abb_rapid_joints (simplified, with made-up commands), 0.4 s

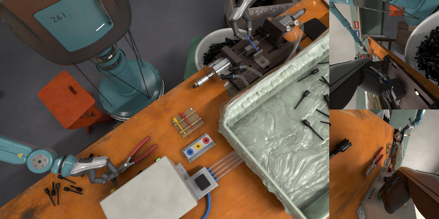R joints 71 47 -94 83 -13 4 19, 626 -187 786, 80 5 -59, -3 100 4, 0, tips 21 44 80, 18 48 125, 6 44 74. L joints -7 49 26 84 102 -72 -136, 427 499 793, 69 3 -73, 0 100 3, 5, tips 15 -36 124, 22 -55 125, 5 -56 125. Torso joints 257. Camera 770 47 1448, -38 5 -93, 51 84 -16
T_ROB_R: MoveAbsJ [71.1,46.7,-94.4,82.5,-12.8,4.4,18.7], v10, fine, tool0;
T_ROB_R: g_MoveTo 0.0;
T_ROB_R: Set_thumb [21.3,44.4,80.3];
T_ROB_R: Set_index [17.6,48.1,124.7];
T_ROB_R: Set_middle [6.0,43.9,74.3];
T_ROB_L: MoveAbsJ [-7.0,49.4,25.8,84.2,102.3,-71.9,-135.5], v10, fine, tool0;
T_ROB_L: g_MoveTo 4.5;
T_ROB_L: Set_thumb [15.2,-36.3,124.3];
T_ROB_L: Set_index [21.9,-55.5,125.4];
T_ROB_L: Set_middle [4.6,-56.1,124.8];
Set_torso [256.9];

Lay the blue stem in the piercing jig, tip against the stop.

T_ROB_R: Set_thumb [21.3,44.5,80.3];
T_ROB_R: Set_index [17.6,47.9,124.8];
T_ROB_R: Set_middle [6.0,43.9,74.2];
T_ROB_L: MoveAbsJ [-8.9,41.0,31.1,83.3,104.6,-69.7,-150.8], v100, fine, tool0;
T_ROB_L: g_MoveTo 0.0;
T_ROB_L: Set_thumb [16.4,-46.0,121.1];
T_ROB_L: Set_index [20.4,-47.6,122.6];
T_ROB_L: Set_middle [4.8,-52.7,123.1];
